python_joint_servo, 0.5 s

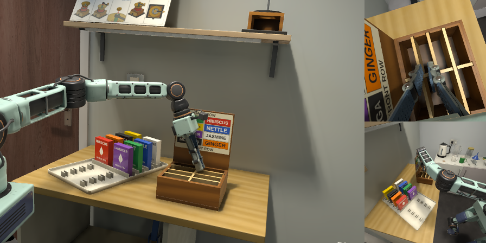R joints 10 82 -88 64 -112 -71 33, 471 -531 110, -12 -40 -91, -97 26 1, 14. Torso joints 374. Base. Camera -654 -468 503, 98 1 -21, 3 -100 8
arm.servo_j([0.170, 1.423, -1.531, 1.121, -1.959, -1.244, 0.575])
arm.gripper.move(0.014)
torso.move(0.374)
base.move(0.000, 0.000, 0.000)

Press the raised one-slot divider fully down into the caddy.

arm.servo_j([0.169, 1.413, -1.533, 1.126, -1.963, -1.248, 0.568])
